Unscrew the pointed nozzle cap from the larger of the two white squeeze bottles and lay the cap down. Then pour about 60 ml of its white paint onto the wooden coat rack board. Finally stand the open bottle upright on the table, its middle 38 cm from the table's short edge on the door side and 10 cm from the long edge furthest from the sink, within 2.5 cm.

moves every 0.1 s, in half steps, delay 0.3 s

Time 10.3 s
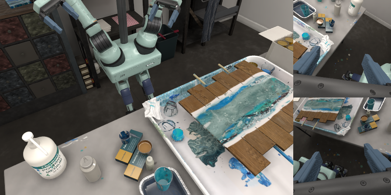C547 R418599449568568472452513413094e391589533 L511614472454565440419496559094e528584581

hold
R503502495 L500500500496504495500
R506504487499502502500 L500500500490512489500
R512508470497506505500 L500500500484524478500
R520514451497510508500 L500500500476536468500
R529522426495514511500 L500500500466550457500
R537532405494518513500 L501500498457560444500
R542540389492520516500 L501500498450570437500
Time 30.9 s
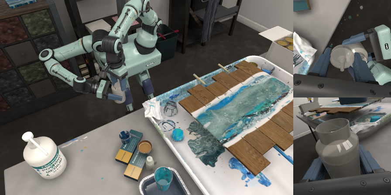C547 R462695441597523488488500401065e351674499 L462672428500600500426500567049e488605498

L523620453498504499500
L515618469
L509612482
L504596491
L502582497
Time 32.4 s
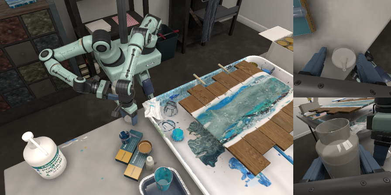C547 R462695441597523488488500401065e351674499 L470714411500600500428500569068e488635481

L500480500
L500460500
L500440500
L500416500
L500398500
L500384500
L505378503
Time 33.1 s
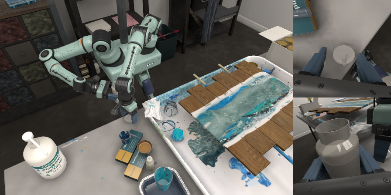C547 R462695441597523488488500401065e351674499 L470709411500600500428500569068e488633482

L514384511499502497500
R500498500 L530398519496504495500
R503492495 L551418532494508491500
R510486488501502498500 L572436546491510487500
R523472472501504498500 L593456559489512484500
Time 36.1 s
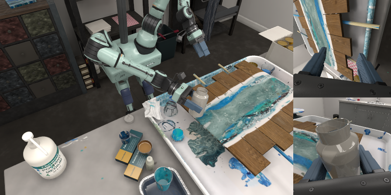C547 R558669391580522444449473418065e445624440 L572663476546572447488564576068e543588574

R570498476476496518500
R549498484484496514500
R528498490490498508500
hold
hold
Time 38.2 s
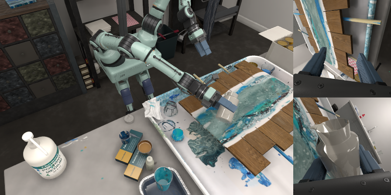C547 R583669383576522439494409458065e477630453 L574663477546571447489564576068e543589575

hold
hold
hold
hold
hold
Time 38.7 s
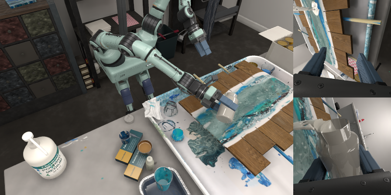C547 R583669383576522439504405470065e478629454 L574663477546571447489564576068e543589575

hold
hold
hold
hold
hold
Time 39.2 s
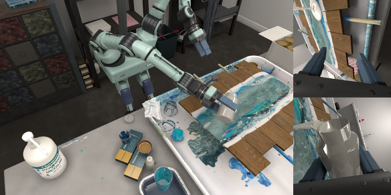C547 R583669383576522439504405470065e478629454 L574663477546571447489564576068e543589575

hold
hold
hold
hold
hold
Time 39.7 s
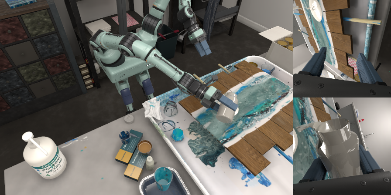C547 R583669383576522439504405470065e478629454 L574663477546571447489564576068e543589575

hold
hold
hold
hold
hold
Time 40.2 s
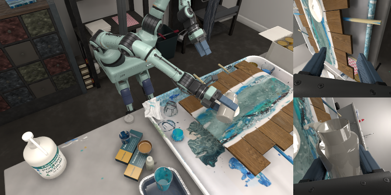C547 R583669383576522439504405470065e478629454 L574663477546571447489564576068e543589575

hold
hold
R500500500501500498500
R500500500511504490500
R500500500525508480500
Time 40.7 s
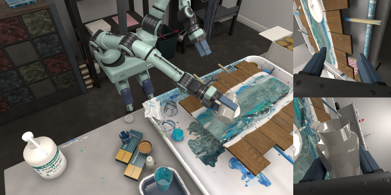C547 R583669383576522439504405470065e478629454 L574663477546571447489564576068e543589575

R500498500547514464500e494506491
R500498500567520448500
R500500500586524432500
R499500502597528422500
R500500500602530418500
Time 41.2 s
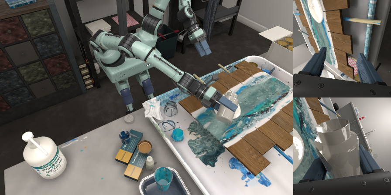C547 R583669383576522439495408460065e478630454 L574663477546571447489564576068e543589575

R500498500598528421500
R498498499584524432500
R498496499564520448500
R498498499539512468500
R500498500
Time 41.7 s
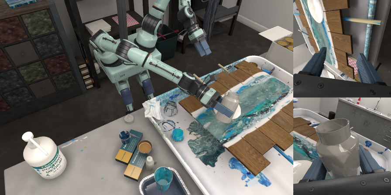C547 R583669383576523439449463422065e473635448 L574663477546571447489564576068e543589575

R500500500507502493500
hold
hold
hold
R490498501500502500500
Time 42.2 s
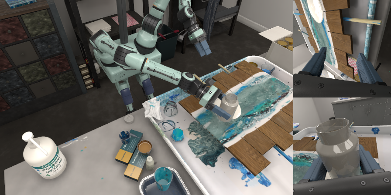C547 R583669383576522439438499422065e471638446 L574663477546571447489564576068e543589575

R477498499500504500500
R453498496500508500500e464472486
R429500495500512500500
R401500491500518500500
R378502491500522500500
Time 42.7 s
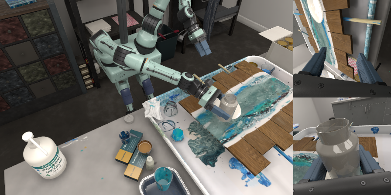C547 R582669383576522439437500422065e470638445 L574663477546571447489564576068e543589575

R359502490500526500500
R348502488500528500500
R344502488500528500500
R342502487500528500500
R341502488502528501500
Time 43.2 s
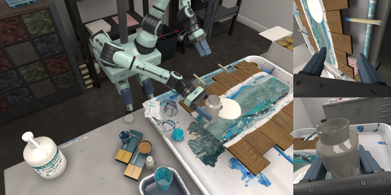C547 R563669381568522430428500430065e455630441 L574663477546571447489564576068e543589575

R341502488502528501500
R341502488500528500500
R341504488500530500500
R340502490500530500500
R340502490500530500500
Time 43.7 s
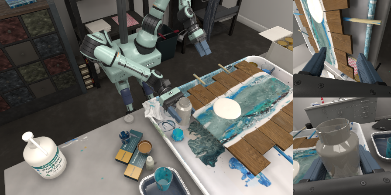C547 R532670379554522419417500445065e437620441 L574663477546571447489564576068e543589575

R340502490500530500500
R338502489500530500500
R340504490500528500500
R341504488500528500500
R342508487500526500500
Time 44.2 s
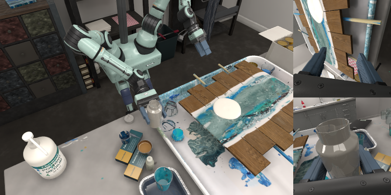C547 R501670377537522410408500462065e422612446 L574663477546571447489564576068e543589575

R346510484502522501500
R349516479502518501500
R353522477499512502500
R360530474499508502500
R365540473
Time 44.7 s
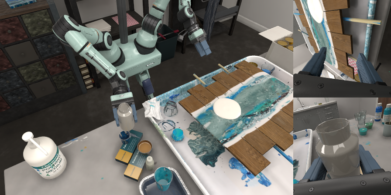C547 R470672375521523405402500479065e411605454 L574663477546571447489564576068e543589575

R380552473
R394566477
R415582481
R432590487
R455592492e471572464
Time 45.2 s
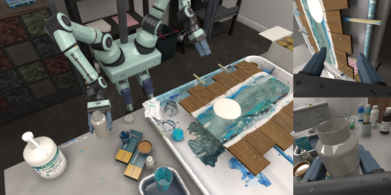C547 R443678369515523404401499484065e402605457 L574663477546571447489564576068e543589575

R472586496
R486570500
R493552500
R497534501
R497520501
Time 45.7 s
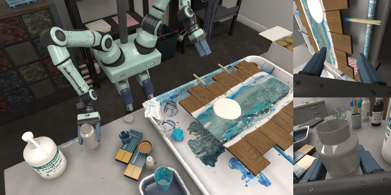C547 R430695367515523404401500484065e394618452 L574663477546571447489564576068e543589575

R500510500
hold
hold
hold
R500500500500500500529
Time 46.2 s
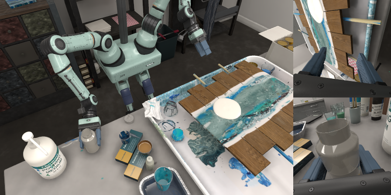C547 R429702367515523404401499484065e393624449 L574663477546571447489564576068e543589575

hold
R499500502
hold
hold
R498498506
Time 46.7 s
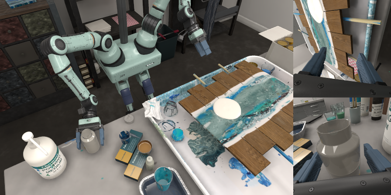C547 R429702367515522404401499484094e393624448 L574663477546571447489564576068e543589575

R497496515
R494492532
R493490548
R490484567503498499500
R489480583506498502500
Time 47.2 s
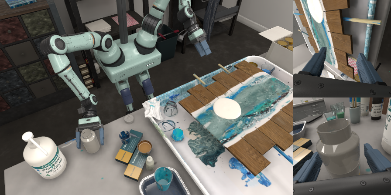C547 R429702367515523404401499484094e392624449 L574663477546571447489564576068e543589575

R486478596511494502500
R487476601517492504500
R486476600526488505500
R488476597532484506500
R490478586533484507500
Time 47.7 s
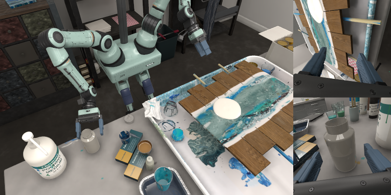C547 R427699380516525405401499483094e391616454 L574663477546571447489564576068e543589575

R492484576531486508500
R495488556525490506500
R496494540517492504500
R498496522
R498498511
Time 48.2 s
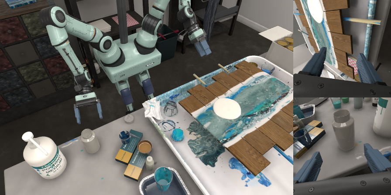C547 R425694399523543413403500474094e396598469 L574663477546571447489564576068e543589575

hold
hold
hold
hold
R500500500
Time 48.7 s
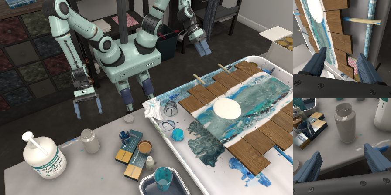C547 R424693404526550417404500471094e399593474 L574663477546571447489564576068e543589575

hold
hold
hold
hold
hold
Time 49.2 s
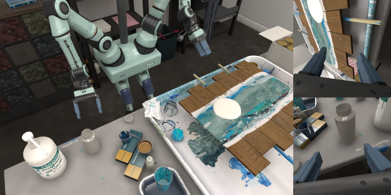C547 R424693404525550417404500471094e399593474 L574663477546571447489564576068e543589575

hold
hold
hold
hold
hold
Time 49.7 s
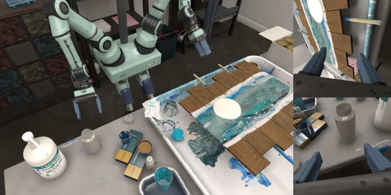C547 R424693404525550417404500471094e399593474 L574663477546571447489564576068e543589575

hold
hold
hold
hold
hold
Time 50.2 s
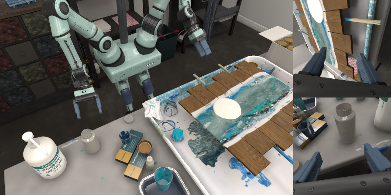C547 R424693404525550417404500471094e399593474 L574663477546571447489564576068e543589575

done
